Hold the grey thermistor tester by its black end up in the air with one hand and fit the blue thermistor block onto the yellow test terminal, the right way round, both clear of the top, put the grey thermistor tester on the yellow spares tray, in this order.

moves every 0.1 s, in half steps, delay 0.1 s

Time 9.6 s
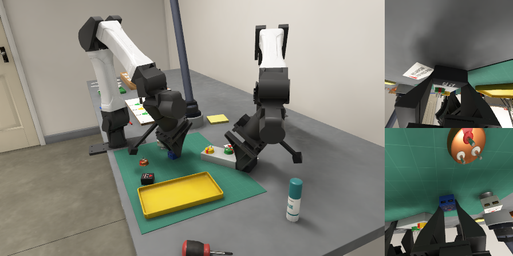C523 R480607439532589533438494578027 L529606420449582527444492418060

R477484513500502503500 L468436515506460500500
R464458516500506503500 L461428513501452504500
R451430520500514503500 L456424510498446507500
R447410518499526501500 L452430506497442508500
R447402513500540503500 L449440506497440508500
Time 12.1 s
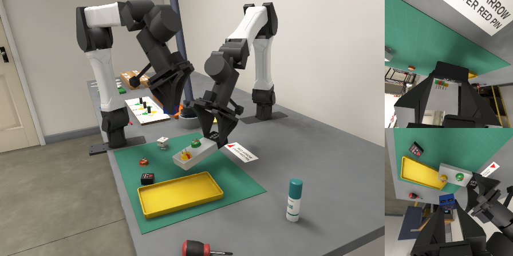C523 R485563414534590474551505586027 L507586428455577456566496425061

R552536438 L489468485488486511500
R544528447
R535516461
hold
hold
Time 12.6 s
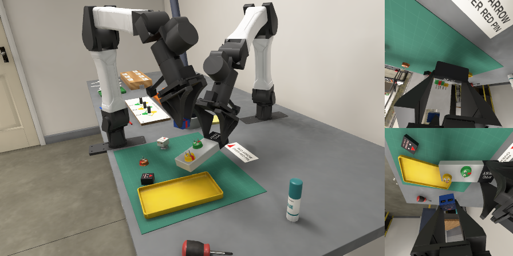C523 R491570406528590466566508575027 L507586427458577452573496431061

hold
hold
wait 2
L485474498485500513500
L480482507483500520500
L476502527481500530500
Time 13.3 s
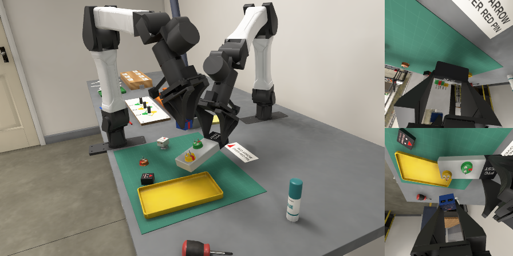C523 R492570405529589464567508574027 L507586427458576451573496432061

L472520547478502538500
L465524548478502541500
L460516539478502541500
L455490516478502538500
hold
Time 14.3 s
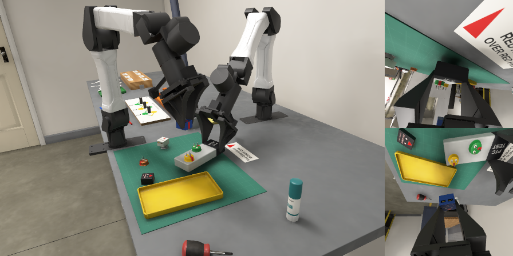C523 R492570405529589464567508574027 L505595437447565446574504432061

hold
L481484493491504511500
L478496493491506508500
L475506493
L476514494493508507500
L479520497494506505500
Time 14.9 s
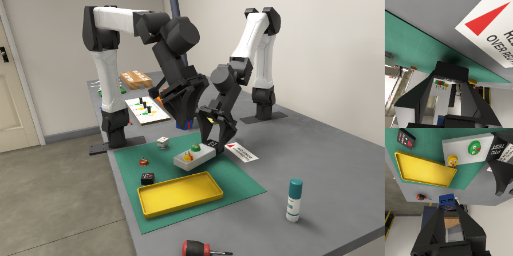C523 R492570405529589464567508574027 L505596437446564445573504432061

L483522499498506504514
R509504492 L486514499
hold
hold
hold
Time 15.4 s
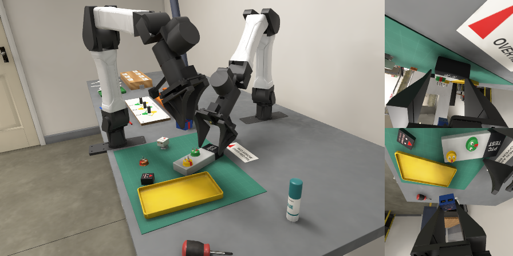C523 R492570405529589464567508574027 L503597436444562445572504431075

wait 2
L500512506502506493500
L505514506502508487500
L507518507504510480500
L508520509506512476500
L504520504506512476500
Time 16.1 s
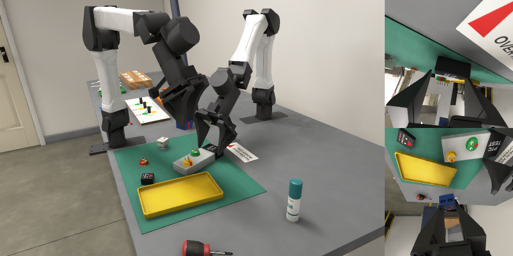C523 R492570405529589464567508574027 L503598436445564446571503430075

L499518499503510479500
L496516498
L495516497
hold
hold
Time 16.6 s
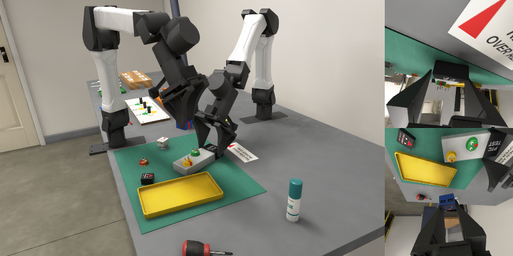C523 R492570405529589464567508574027 L503600436448568449569498427075

L495504497502502496500
L495502497500502497460
L496502498500502497460
L496504498502502496460
L497504500502502496490
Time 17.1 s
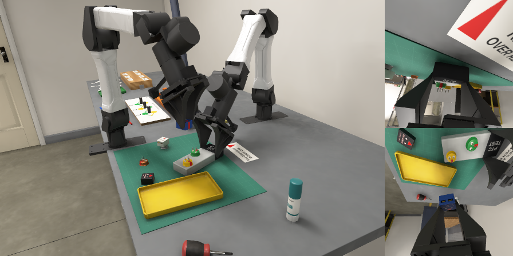C523 R492570405529589464567508574027 L503601436448569450568498427060

L497504500502502496490
L497504500502502496490
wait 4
L496490496500502497500
L496472493
L495438486499500501500
L494404473497498503500
L495374456493494507500
L496354439489492512500
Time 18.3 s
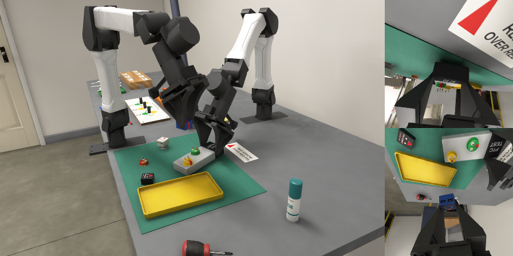C523 R492570405529589464567508574027 L504597435450572451569498427060

L501358432488490513500
L506380438488490513500
L508418458
L507450481497496505500
hold
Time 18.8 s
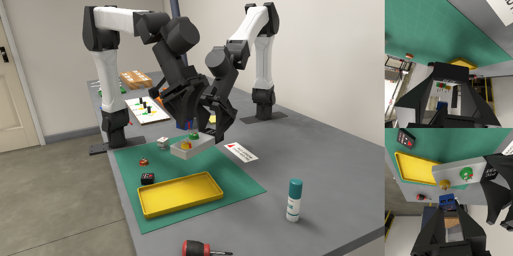C523 R492570405529589464567508574027 L504582426450567445572498431060

hold
hold
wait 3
R510512493500504497500 L489466485491500508500
R512522492503506495500 L489472488
R515532489505508493500 L489474488
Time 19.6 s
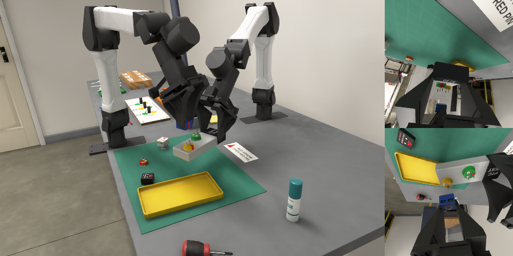C523 R492570405529589464567508574027 L505583427451569447572498431060

R516546488507508493500
R515556492509508495500
R510558493510508496500
R507550496
R503540497507506499500
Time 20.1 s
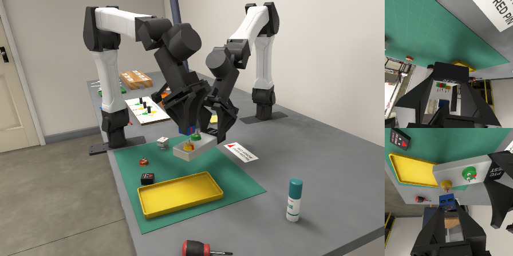C523 R494574404529589465569505572027 L505583427451569447572498431060

hold
hold
hold
hold
R502504490497502500500
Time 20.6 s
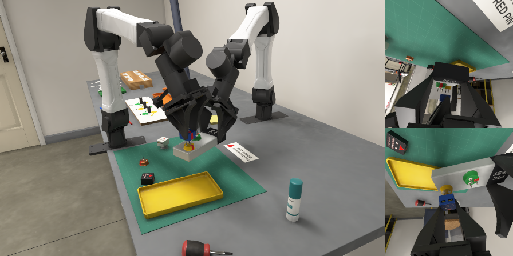C523 R494577404529589466570504571027 L505583427451569447572498431060

R501494486492502500500
R501494489494502500500
R500494494497500500500
R502494496499500499500
hold
hold
R504494496500502492500
R506492497501504486500
R503494497502506485500
R500496497502506485500
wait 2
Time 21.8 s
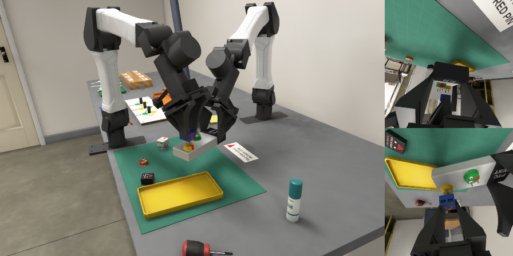C523 R493577403531589466571502570027 L505583427451569447572498431060

R503492500
hold
hold
R507492505502500493500
R509494508505496493500
R508496506503496495500
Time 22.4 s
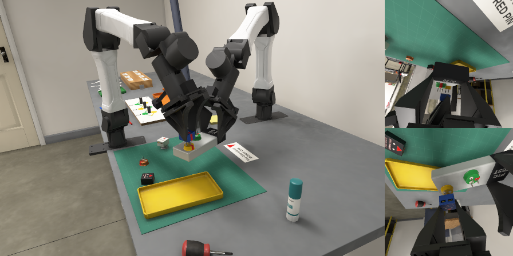C523 R493577403532589467572500570027 L505583427451569447572498431060

R504496502500498497500
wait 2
R493496498500502503500
R487498501500502506500
R492496500498502504500
R499496499499500501500
R500496497499500499500
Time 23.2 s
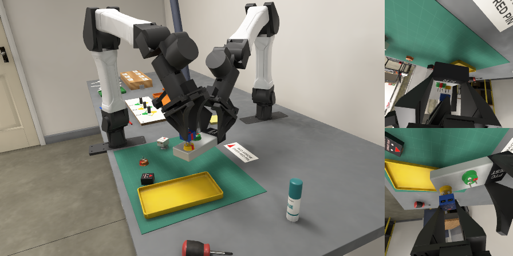C523 R494577404533589468571499570027 L505583427451569447572498431060

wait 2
R503508497501500501500
R503518497504500504500 L491472487
R503522497 L488468484488500508500
R501524499 L484458479485500511500
R497530503507500507500 L472428466475500517500
R488532511511500509500 L460396450465502526500
R480540520515500514500 L452366438453502534500
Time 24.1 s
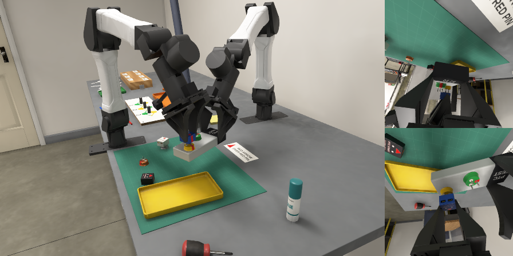C523 R494579404531590469571499570027 L505583427452569447572497431060

R472548528519500518500 L446344430447502540500
R470550532 L444340429445502541500
R471546531 L444344432447502540500
R477538526516500515500 L452366441456502534500
R483528520512500511500 L460394452464502529500
R489518512508500506500 L469420463473500521500
R495510507505500503500 L477446472481500515500
R500502503501500501500 L484462479487500512500
R504496499499500499500 L489474485491500508500
L489476485
hold
L489474485491500508500
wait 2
R504496499499500499522
hold
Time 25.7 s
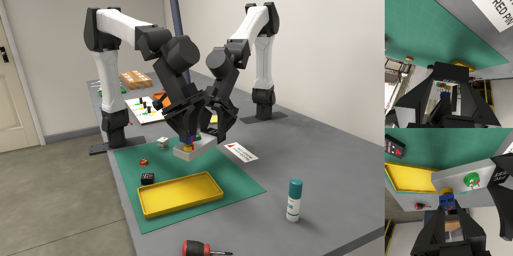C523 R494579404531590469571500570041 L505583427451569447572498431060

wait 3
R501490499
R501480499
R499466499497500497500
R496450498497500494500
R494436500502500490500
R491428502507500483500 L489474485
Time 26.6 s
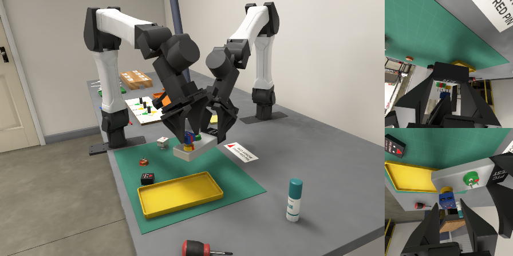C523 R494578404531590469571499570049 L505583427451569447572498431060

R484428506516504475500 L491474484491504508500
R478432512523506469505 L494474484490506509500
R475444517532510464500 L497474481488512511500
R475456520536514460504 L501476477485516511500
R477464523539518457500 L503480473484522512500
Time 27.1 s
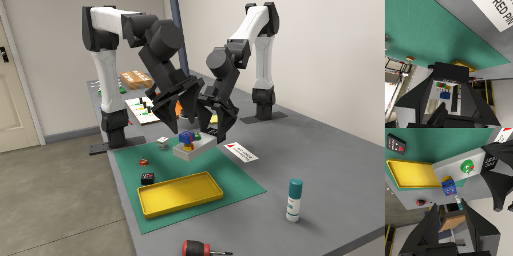C523 R490570403540588474574486566058 L505583427450569448571498430060

R479468522538522453504 L503482470482526513500
R479470522537526451500 L500482470482530516500
R475476523535526450504 L496480469481532517500
R475482523534528448500 L492476464479534519500
R478484517533528447508 L488472463478534517500
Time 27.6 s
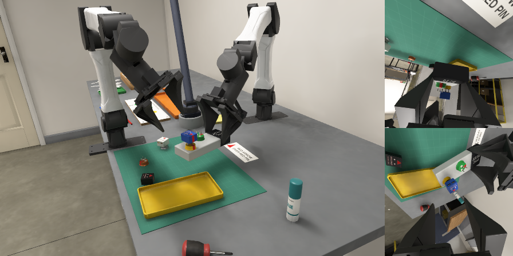C523 R485567404555582483576460551066 L509583424443566451564499423060

R481488515529528445500 L487472461478536517500
R482490513526526442500 L485472460478536517500
R485492513522526440500 L488470460478536517500
R488494513519526440500 L487466458476536519500
R494494511516526440500 L488462457476536519500
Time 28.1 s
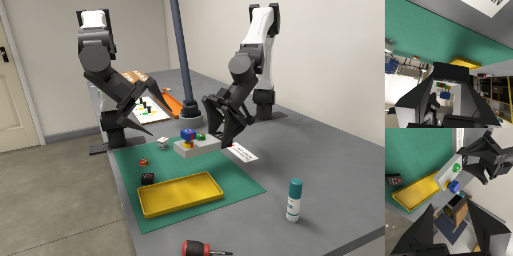C523 R479568406570569484570435530074 L510584421434561457553498415060

R500492508513526437500 L487458458476536519500
R505494506511526437500 L485460460478536520500
R510496505508524437500 L488464463479536519500
R518500502508524437500 L489468467481536517500
R525502501506520438500 L490470471482534516500
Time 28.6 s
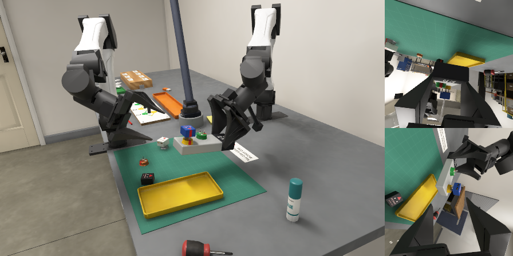C523 R477573409585548477551415510074 L511583417424554465540496408060

R530502497504516445500 L490472477484530515500
R529496493501510453500
R523486490 L488474489
R518478487
R512480489494500484500
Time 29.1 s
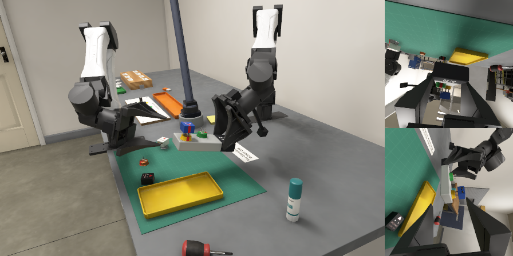C523 R480577409591531472533406502074 L511582415419550470531494405060

hold
hold
hold
hold
hold
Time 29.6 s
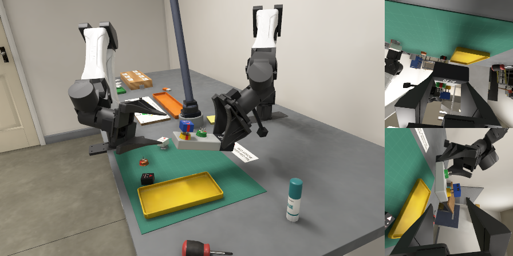C523 R481574407592526470529404506074 L511582415418550471530493405060

R507498496503498497500 L492476488493504507500
R511492485501500499500 L492474488491502505500
R517492480504498499500
R525492474507498499500
R530490470506498497500
R534490469506498497500
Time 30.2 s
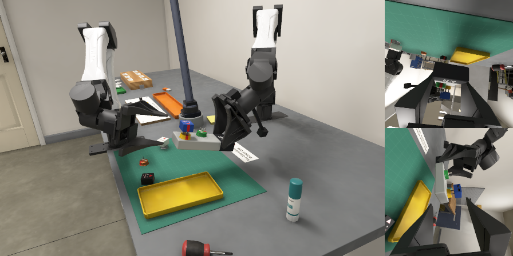C523 R482574407592527472529404503074 L511582415418550471530493405060

R534494472506498497500
R533496473504500499500
R531494475
R530490476
R527488479
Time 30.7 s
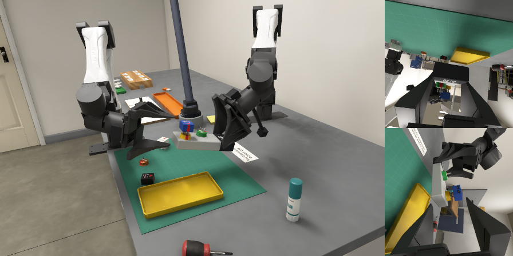C523 R487575405593527476528404499074 L511581415418550471530493405060

R524486479
R524486476496504498500
R525486474
R533490473495506497500
R543492473
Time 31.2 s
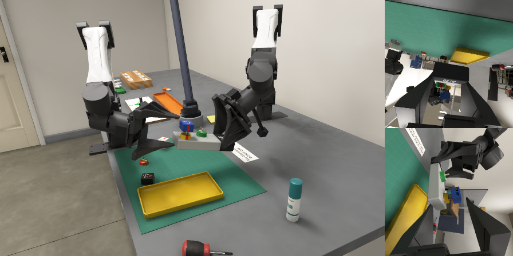C523 R490575403593528475528404498074 L511581415418550471530493405060

R547494474
R549496477495502497500
R542496481
R532496482496500498500
R524494484
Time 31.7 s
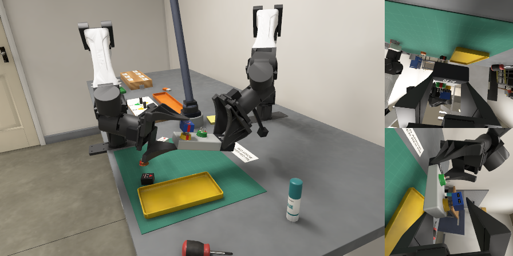C523 R497576403593528476528404499074 L511582415418550471530493405060

hold
hold
hold
R503496492499500499494 L492474488491502505500
R499500499499500499490
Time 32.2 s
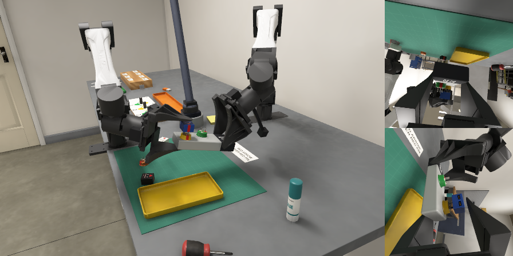C523 R498576402593528476529404499073 L511581415418550471530493405060

R497502500
R496500501499498499495
hold
R500502503499498499493
R500504503
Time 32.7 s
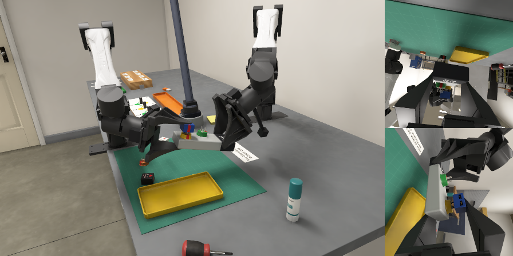C523 R497577402592529475529404498060 L511581415418549471530492405060

R500502503497498497490
R500504503
R500504503 L493478493
hold
hold
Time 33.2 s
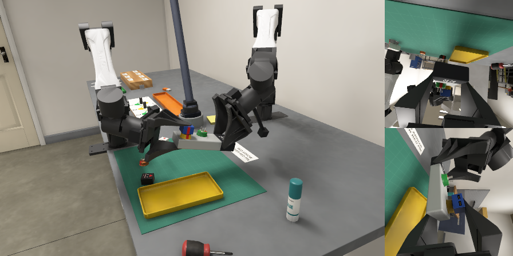C523 R497578402592529475530405499058 L511581415418549470530492405060

hold
hold
R500502503500496497500
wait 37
R501502504500496497517
hold
hold
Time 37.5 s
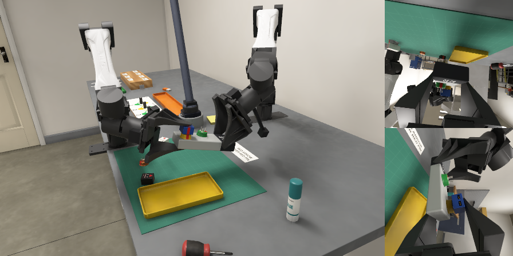C523 R497578402593528475529404499075 L511581415418550470530492405060

hold
R499504501
R493502504
R481498506
R461490511
R442484517499500501500
R428476522493498507500
